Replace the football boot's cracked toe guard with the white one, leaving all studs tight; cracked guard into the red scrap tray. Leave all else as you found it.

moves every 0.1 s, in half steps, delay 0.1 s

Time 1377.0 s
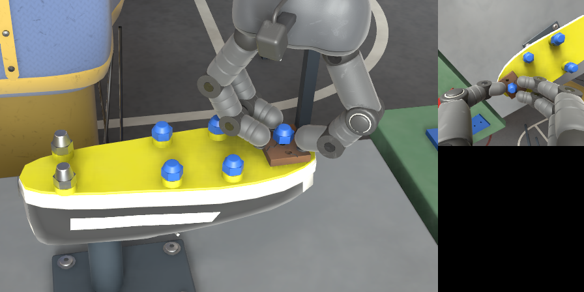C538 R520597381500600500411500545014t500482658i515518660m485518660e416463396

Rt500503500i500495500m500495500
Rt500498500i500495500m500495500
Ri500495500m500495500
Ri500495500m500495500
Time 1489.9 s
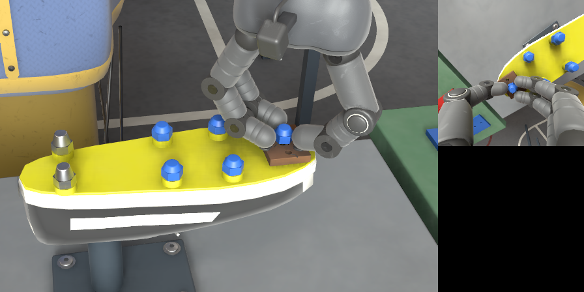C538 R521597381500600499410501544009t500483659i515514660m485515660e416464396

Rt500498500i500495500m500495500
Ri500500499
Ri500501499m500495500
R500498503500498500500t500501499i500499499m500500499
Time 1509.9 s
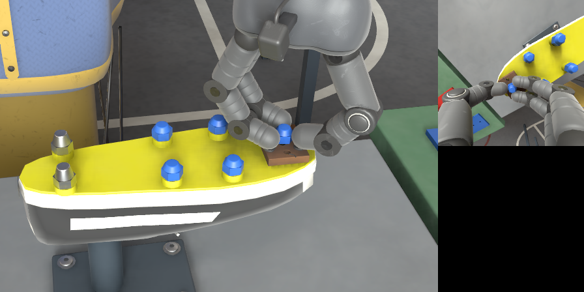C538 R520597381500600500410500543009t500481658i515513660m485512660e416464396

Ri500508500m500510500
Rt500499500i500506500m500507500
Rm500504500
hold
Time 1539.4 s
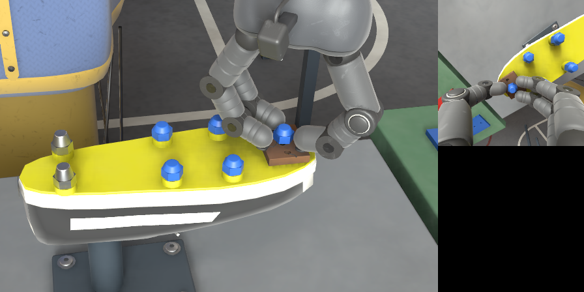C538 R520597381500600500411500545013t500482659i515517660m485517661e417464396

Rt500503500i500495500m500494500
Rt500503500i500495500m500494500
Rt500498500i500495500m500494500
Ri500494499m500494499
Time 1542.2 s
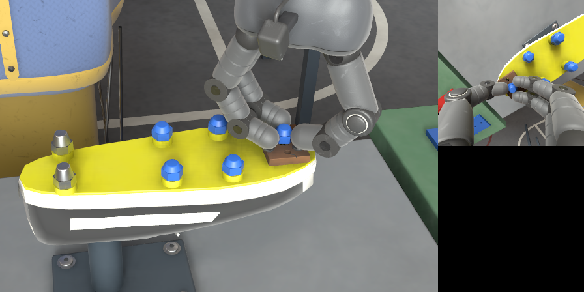C538 R520597381500600500411500545006t500483659i515511661m485511661e417464396

Rm500495500
R502500501500498500500t500502499i500498499m500500499
R502500501500496500500t500504498i500495498m500499498
Rt500505498m500498498
Rt500502499i500499499m500500499
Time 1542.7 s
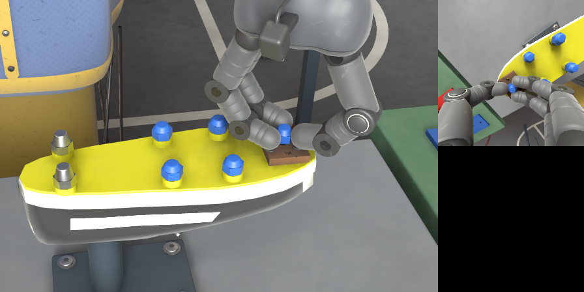C538 R521597381500600500410500543004t500484658i515511660m485511660e417464396

Rt500497500i500505500m500505500
Rt500494500i500509500m500509500
R499498502t500494500i500509500m500509500
Ri500507500
Ri500503500
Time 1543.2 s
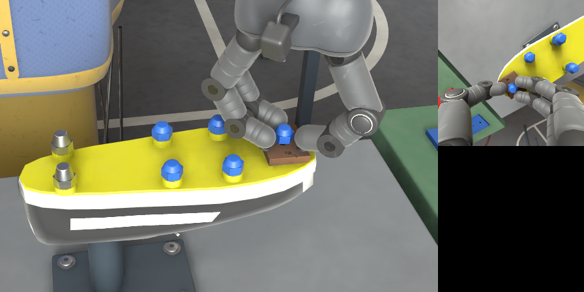C538 R521597381500600500410500543018t500479658i515519660m485519660e417464396

hold
Rt500500501
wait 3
R500496503498504499500t500504500i500496500m500496500
Rt500505500i500495500m500495500
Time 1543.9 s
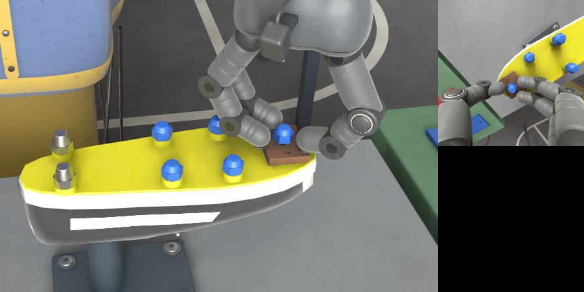C538 R521597381500600500410500543020t500478659i515521660m485521660e417464396

Ri500495500
Rt500504500i500495500m500495500
Rt500503500i500495500m500495500
Rt500503500i500495500m500495500
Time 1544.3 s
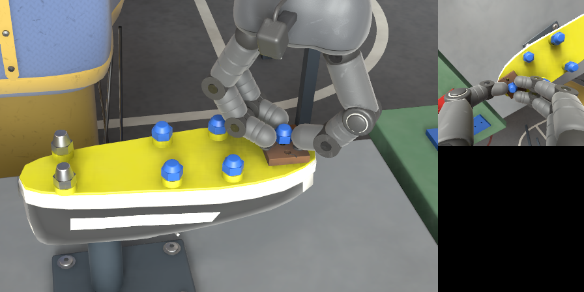C538 R521597381500600499411501545009t500484659i515515660m485515660e416464396

Rt500498499i500495500m500495500
Ri500501500m500495500
Ri500501500m500495500
R502498501500498500500t500502499i500498499m500499499
R502498501500496500500t500504499i500496499m500499498
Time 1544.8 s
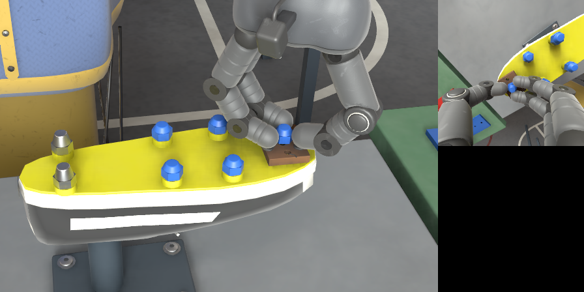C538 R520597381500600499410501544007t500482658i515513660m485510661e416464396

Rt500505498i500496498m500498497
Rt500501500i500499499m500500499
Rt500496501i500505500m500506500
R499498502t500493501i500509500m500509500
Ri500509500m500509500
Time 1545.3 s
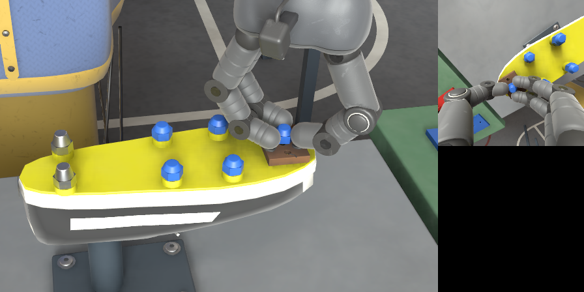C538 R521597381500600499410501543009t500483658i515514660m485514660e416464396

Ri500506500
Ri500502500m500502500
hold
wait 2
R500498503500502500500
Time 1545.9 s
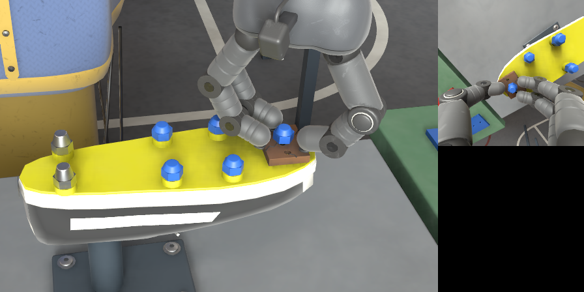C538 R521597381500600499410500543021t500478659i515521660m485521660e416464396

R500498503500504500500t500505500i500496500m500496500
Rt500506500i500495500m500495500
R500498503500502500500i500495500m500495500
Rt500504500i500495500m500495500
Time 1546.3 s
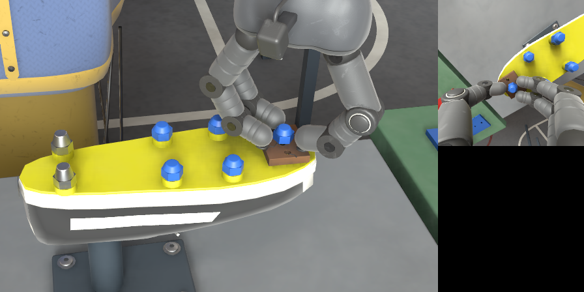C538 R521597381500600500411500545014t500481659i515518660m485518660e416464396

Rt500503500i500495500m500495500
R499498502t500503500i500495500m500495500
Rt500498500i500499500m500495500
Ri500501500m500495500
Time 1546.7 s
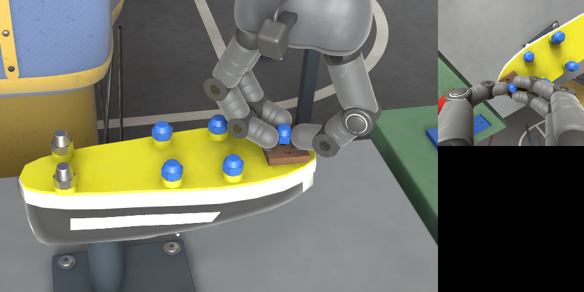C538 R521597381500600500411500545006t500484659i515513661m485511661e416464396

Rt500501499i500499499m500499499
Rt500504499i500497499m500499499
R502498501500498500500t500505498i500496498m500498498
R500498503500496500500
R499498502500496500500m500497498
Rt500502499i500498499m500498499
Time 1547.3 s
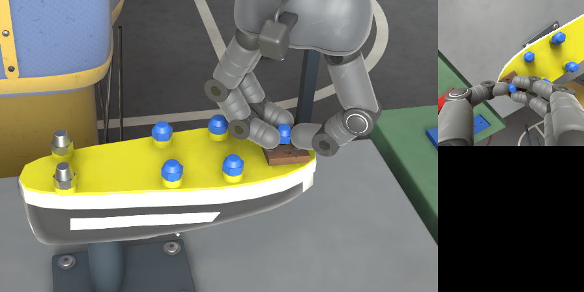C538 R521597381500600500410500544004t500485659i515512660m485511660e417464396

R499498502500498500500t500499500i500500501m500500501
Rt500498500i500502500m500502500
Rt500497500i500503500m500503500
Rt500496500i500505500m500505500
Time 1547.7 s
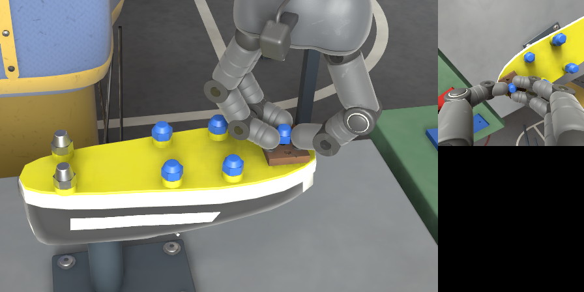C538 R521597381500600500409500542006t500484659i515512660m485511660e416464396

R500498503t500494500i500508500m500509500
Rt500496500i500506500m500509500
Rm500505500
hold
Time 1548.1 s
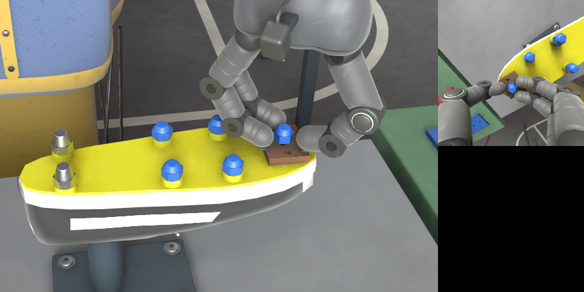C538 R521597381500600500409500542020t500478659i515520660m485521660e416464396

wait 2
R499498502500504500500m500499500
R499498502500506500500t500506500i500496500m500496500
Ri500495500m500495500
R502496501500502500500i500495500m500495500
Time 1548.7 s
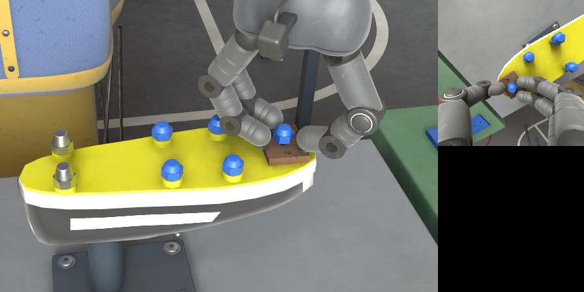C538 R521597381500600500410500544019t500479659i515520660m485520660e416464396

Rt500503500i500495500m500495500
R499498502t500503500i500495500m500495500
Rt500503500i500495500m500495500
Rt500499500i500495500m500495500
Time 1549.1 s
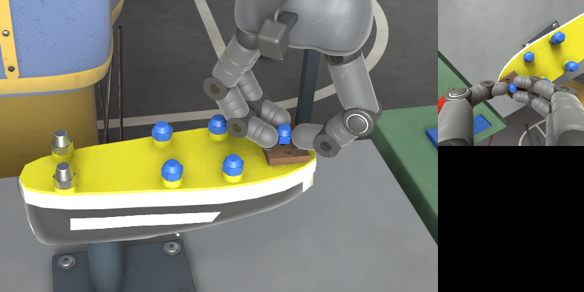C538 R521597381500600500411500545007t500484659i515514660m485514660e416464396

Ri500499500m500494500
Rt500501499i500499499m500499499
Rt500504498i500498498m500499498
R502498501500498500500t500505497i500497498m500498497
R500498503500496500500t500504498m500497498
R500498503500496500500
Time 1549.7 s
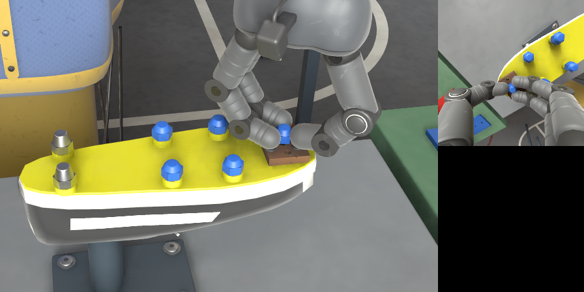C538 R521597381500600500410500544004t500485658i515511660m485512660e416464396

Rt500501499i500499499m500498499
R499498502500498500500t500499500i500500501m500500501
Rt500498500i500502500m500502500
Rt500497500i500503500m500503500
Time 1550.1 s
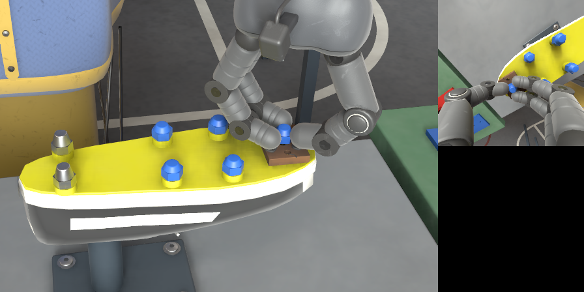C538 R521597381500600500410500543005t500484658i515511660m485512661e416464396

Rt500496500i500504500m500505500
Rt500494500i500509500m500508500
Rt500496500i500507500m500508500
Rm500504500
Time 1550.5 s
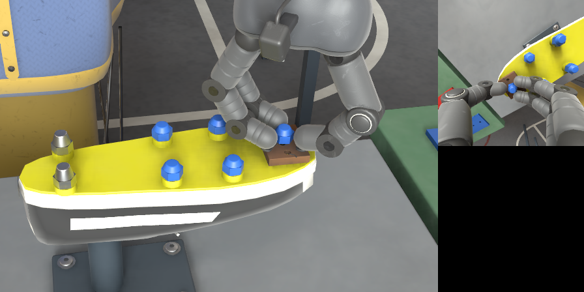C538 R521597380500600500410500543014t500480658i515516660m485517660e416464396

hold
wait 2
R500498503500502500500
R500498503500504500500t500506500i500496500m500495499e505500504
R500498503500504500500i500495500m500495500e505500504
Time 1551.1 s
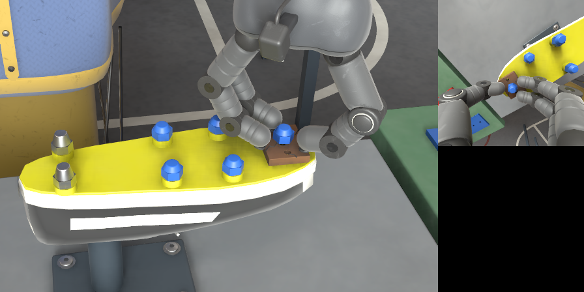C538 R521597381500600500410500543021t500478658i515520660m485521660e416464396

Rt500506500i500495500m500495500e503502500
Ri500495500m500495500
Rt500503500i500495500m500495500
Rt500497500i500495500m500495500
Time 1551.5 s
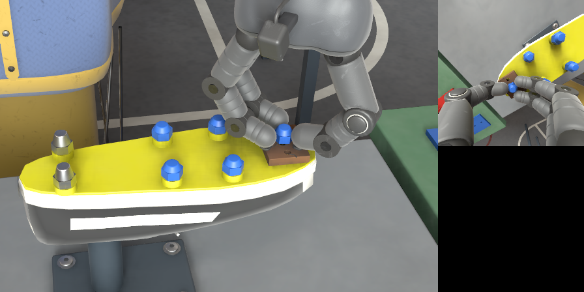C538 R521597381500600500410500545009t500484658i515515660m485515660e417464396

Rt500497500i500498500m500495500
Ri500501500m500494500
Rt500501500i500499499m500499499
R502498501498498499500t500504499i500497499m500499498
Rt500505498i500496498m500498497
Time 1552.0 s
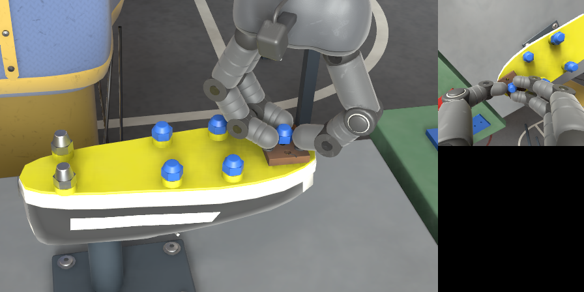C538 R521597381500600500410500544007t500482659i515512660m485511661e416463397

R500498503500496500500t500505498i500496498m500497498
Rt500501499i500499499m500500499
Rt500497500i500505500m500505500
Rt500494500i500509500m500509500
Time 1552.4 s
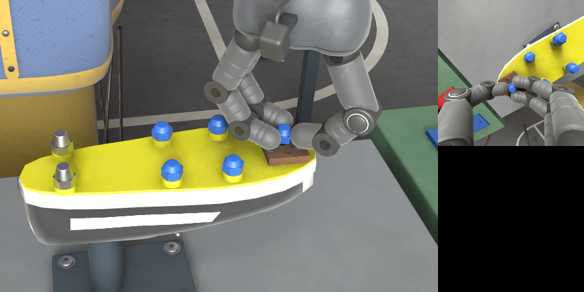C538 R521597381500600500409500542004t500485658i515511660m485511660e416463397

Rt500494500i500509500m500509500
hold
Ri500502500
hold
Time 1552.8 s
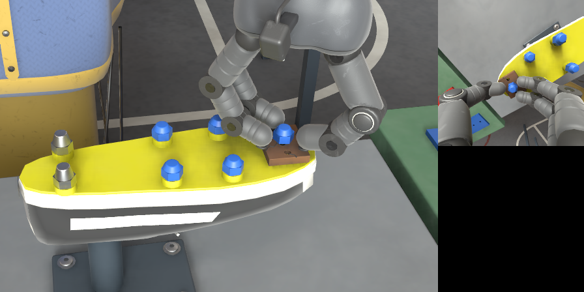C538 R521597381500600500409500543020t500478658i515521660m485521660e417463397

Rt500500501
hold
Rm500499500
hold
R499498502499502502500
R499498502499506502500t500504500i500496500m500496500
Rt500505500i500495500m500495500
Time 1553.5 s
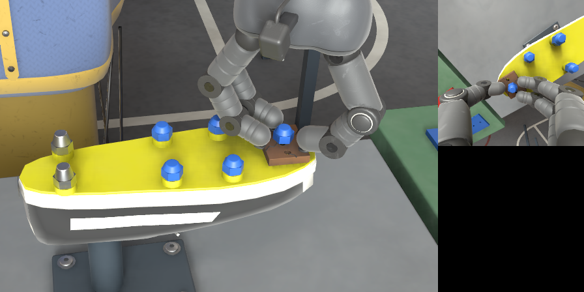C538 R521597381500600500410500544019t500479659i515520660m485520660e417463397

R500498500
Rt500504500i500495500m500495500
Rt500503500i500495500m500495500
Rt500503500i500495500m500495500
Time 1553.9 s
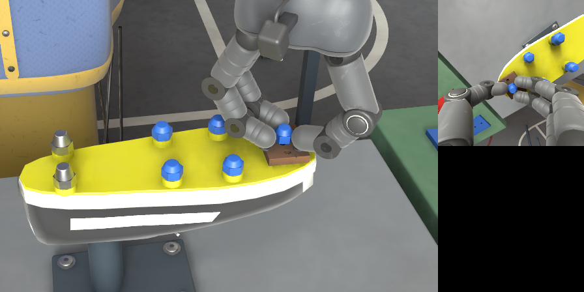C538 R521597380500600500411500545008t500484659i515514660m485514660e417463397

Rt500499500i500495500m500495500
Ri500495500m500495499
Ri500501500m500494499
R500498503500498500500t500502499i500500499m500499499
R502498501500496500500t500505498i500499499m500498499
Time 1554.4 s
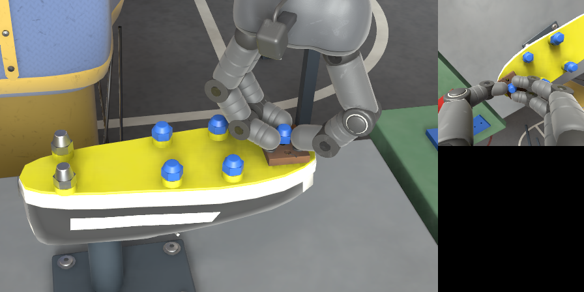C538 R520597381500600500410500544006t500483659i515511660m485511661e417463397

R502498501500496500500t500504498i500498499
Rt500500499i500499500m500499500
Rt500497500i500501500m500500501
Rt500496500i500502500m500502500
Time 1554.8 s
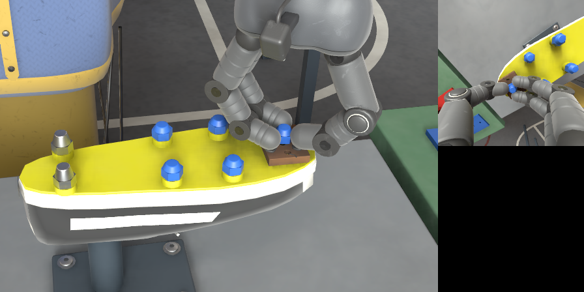C538 R521597381500600500410500543005t500484658i515511660m485512661e417463397

Rt500495501i500504500m500503500
Rt500495500i500505500m500504499
R499498502t500496500i500509500m500510499
Rt500498500i500506500
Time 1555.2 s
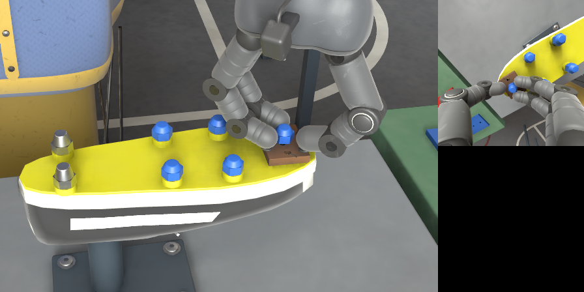C538 R521597381500600500410500543015t500478659i515516660m485515661e417463397

Rm500505500
Rt500501500m500501500
Rt500501500m500499500
hold
R500498503500502500500m500499500
R499498502500504500500t500504500i500496500m500496500
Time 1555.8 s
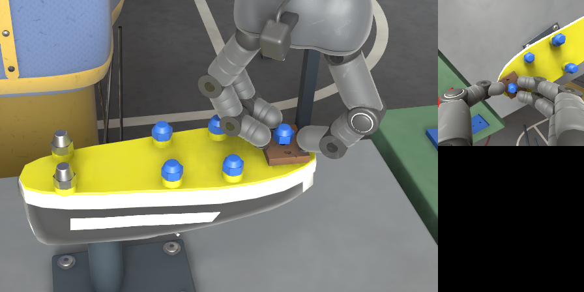C538 R521597381500600500410500543021t500478659i515521660m485521660e417463397

Rt500505500i500495500m500495500
Ri500495500m500495500
Rt500504500i500495500m500495500
Rt500503500i500495500m500495500
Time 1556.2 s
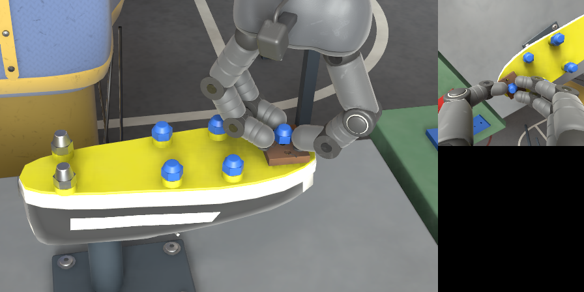C538 R520597380500600500410500544010t500483659i515515660m485516660e417463397

R500498503t500503500i500495500m500495500
Rt500498500i500495500m500495500
Ri500495500m500494500
Ri500500499m500494499
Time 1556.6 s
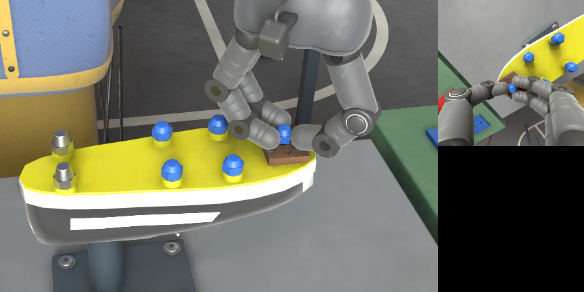C538 R520597381500600500410500544006t500483659i515511661m485512661e417463397

R500500503500498500500t500503499i500499499m500499499
Rt500505498i500498498m500498498
R502498501500496500500t500506497i500497498m500498497
Rt500502498i500500499m500500498
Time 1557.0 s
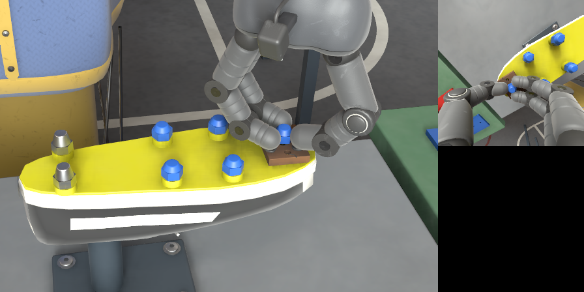C538 R520597381500600500410500543004t500484659i515510660m485511661e417463397

Rt500497500i500506500m500505500
Rt500494500i500510500m500509500
Rt500494500i500510500m500509500
hold
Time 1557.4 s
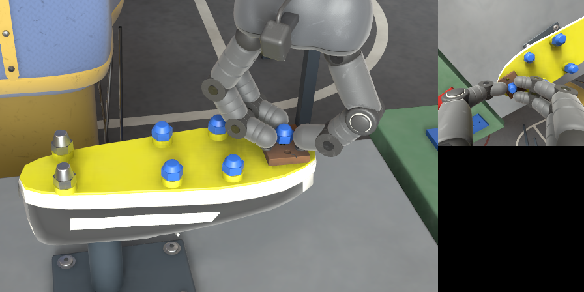C538 R521597381500600500409500542017t500480658i515518660m485519660e417463397

Ri500502500m500502500
hold
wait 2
R499498502500504500500
R499498502500506500500t500505500i500496500m500496500
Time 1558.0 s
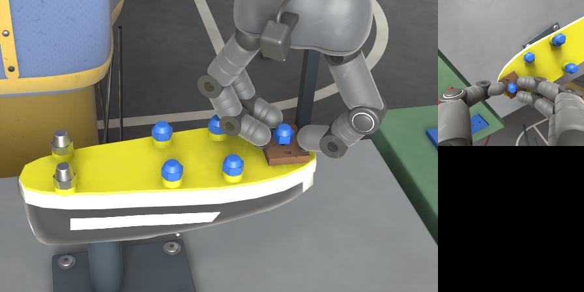C538 R521597381500600500410500543021t500478658i515521660m485521660e417463397

Rt500506500m500495500
R500498503498502499500i500496500m500495500
Rt500503500i500496500m500495500
Rt500503500i500496500m500495500
